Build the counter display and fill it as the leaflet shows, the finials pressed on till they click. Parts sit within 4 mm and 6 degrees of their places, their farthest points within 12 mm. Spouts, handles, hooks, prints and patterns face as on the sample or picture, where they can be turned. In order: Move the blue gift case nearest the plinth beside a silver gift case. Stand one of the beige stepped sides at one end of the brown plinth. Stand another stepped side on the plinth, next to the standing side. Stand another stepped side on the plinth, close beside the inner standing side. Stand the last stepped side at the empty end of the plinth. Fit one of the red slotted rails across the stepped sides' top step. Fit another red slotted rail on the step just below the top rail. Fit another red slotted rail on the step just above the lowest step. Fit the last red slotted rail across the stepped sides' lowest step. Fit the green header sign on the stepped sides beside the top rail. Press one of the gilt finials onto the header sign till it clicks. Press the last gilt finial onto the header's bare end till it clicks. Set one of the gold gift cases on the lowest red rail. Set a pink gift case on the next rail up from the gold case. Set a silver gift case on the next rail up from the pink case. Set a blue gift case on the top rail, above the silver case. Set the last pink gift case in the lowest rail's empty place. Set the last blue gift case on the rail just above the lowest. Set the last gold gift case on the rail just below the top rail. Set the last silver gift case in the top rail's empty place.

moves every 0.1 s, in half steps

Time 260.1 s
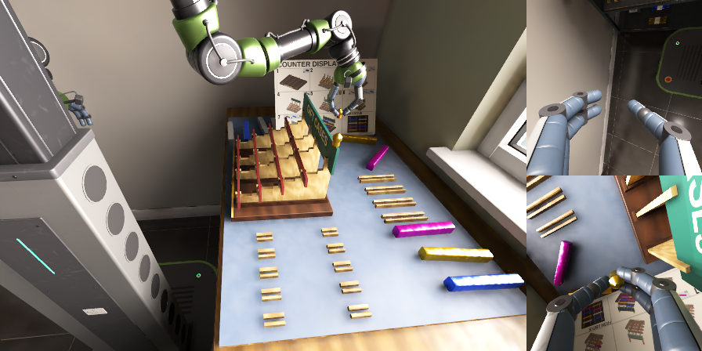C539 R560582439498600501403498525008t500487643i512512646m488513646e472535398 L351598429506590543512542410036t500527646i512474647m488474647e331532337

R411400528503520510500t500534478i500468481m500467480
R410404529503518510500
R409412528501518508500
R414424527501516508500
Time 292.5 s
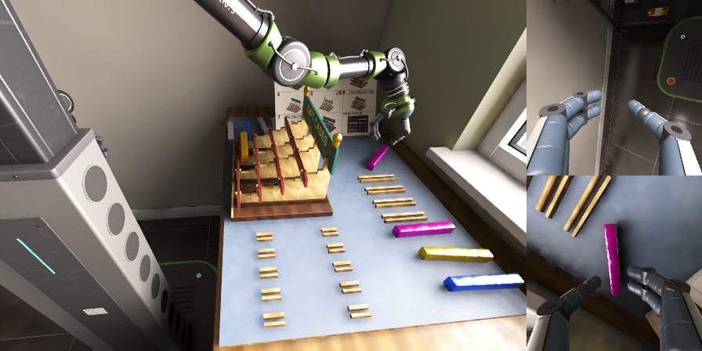C539 R603607434499600501423499564036t500473645i512526646m488526647e511539411 L351632429506590543512542410036t500527646i512474647m488474647e331564337

R498532499e498550499 L498534499e500548500
hold
hold
hold
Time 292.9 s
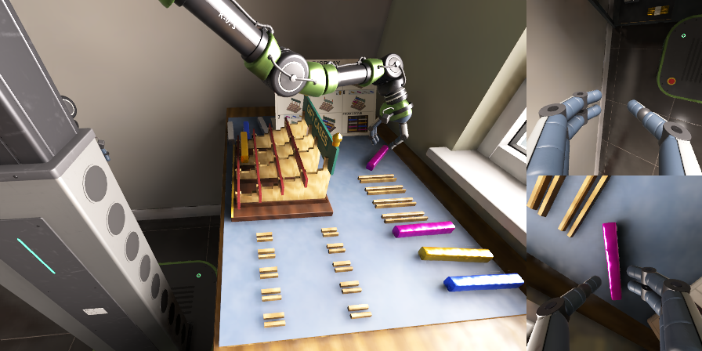C539 R603610434500600501423499564036t500473645i512526646m488526647e511546411 L351635429506590543512542410036t500527646i512474647m488474647e331570336

hold
R498506496
R498514496
R496528495498500499500
R496538495
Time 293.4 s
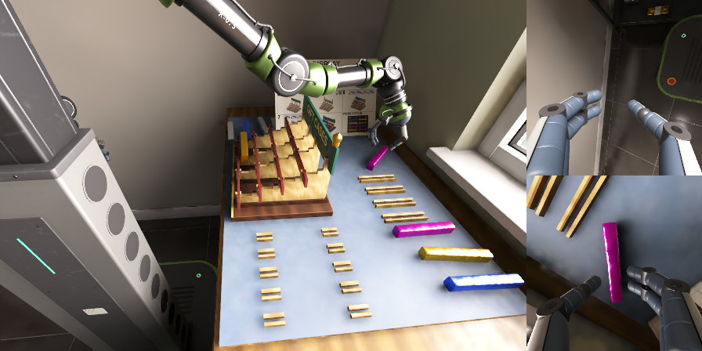C539 R603612433500600501423499564036t500473645i512526646m488526647e511546411 L351635429506590543512542410036t500527646i512474647m488474647e331570336

R496544495
R498542496
R498536496
R498528496
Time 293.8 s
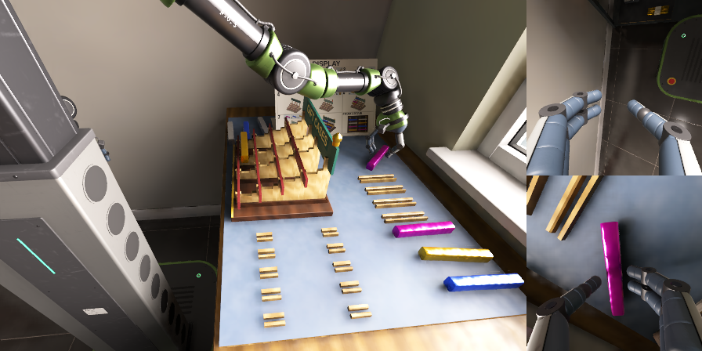C539 R603619433500600500423500564036t500473645i512526646m488526647e512544411 L351635429506590543512542410036t500527646i512474647m488474647e331570336

hold
hold
R498500499
Rt500504500i500496500m500496500
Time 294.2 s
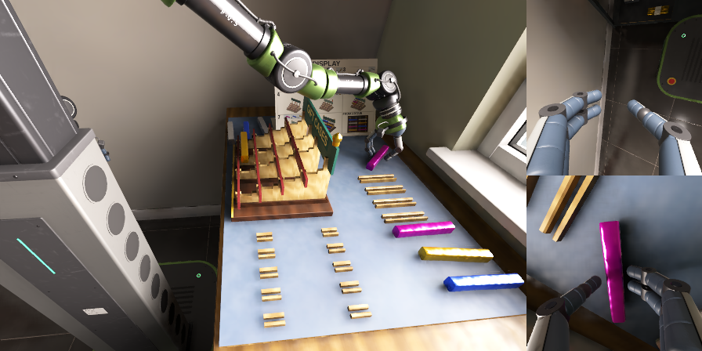C539 R603622433500600500423500564036t500473645i512526646m488526647e513544411 L351635429506590543512542410036t500527646i512474647m488474647e331570336

Rm500495500
Rt500504500i500496500m500495500
Rt500504500i500496500m500495500
Rt500504500i500496500m500495500
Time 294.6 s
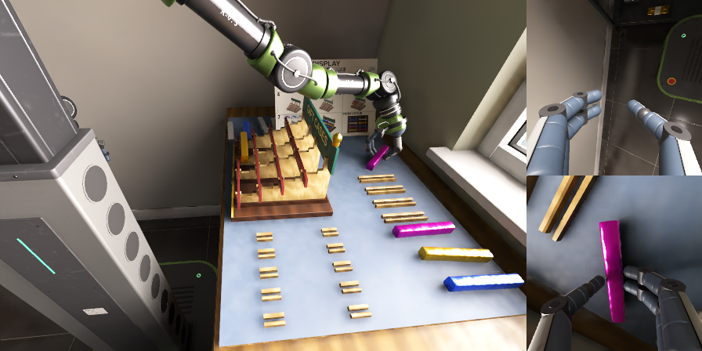C539 R603622433500600500423500564025t500479645i512521646m488520647e513544411 L351635429506590543512542410036t500527646i512474647m488474647e331570336

Rt500504500i500496500m500495500
Rt500504500i500496500m500495500
Rt500499500i500495500m500501500
Rt500503499i500498499m500497499
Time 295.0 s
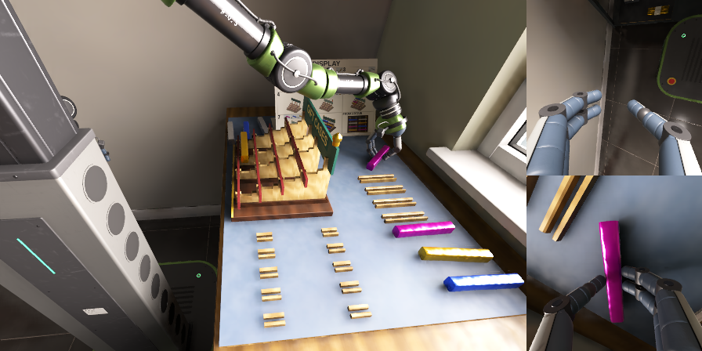C539 R603622433500600500423500564022t500479646i512518647m488518647e513544411 L351635429506590543512542410036t500527646i512474647m488474647e331570336

Rt500508497i500496498m500494498
Rt500512496i500494497m500491497
R497488498i500493498
R496476499i500492498m500491497
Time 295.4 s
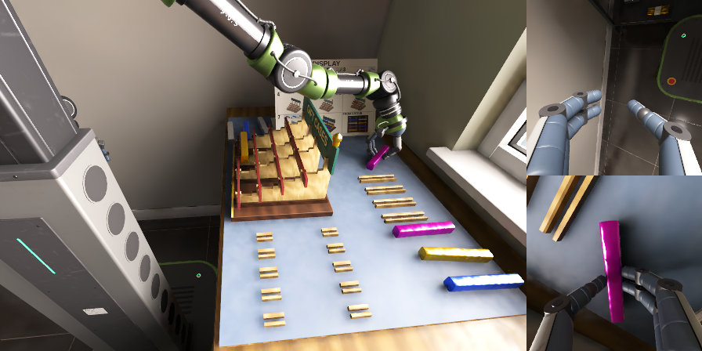C539 R603622433500600500423500564019t500482645i512518646m488517647e513544411 L351635429506590543512542410036t500527646i512474647m488474647e331570337

R493456503
R490438510
R481418523
R473400535500498500500
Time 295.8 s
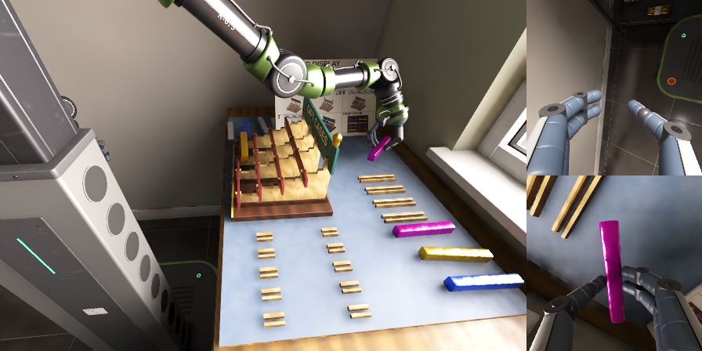C539 R602611435500600500423500564019t500482645i512518646m488517647e510547411 L351635429506590543512542410036t500527646i512474647m488474647e331570336

R463392545
R460386550500496500500
R457384553
R457384553
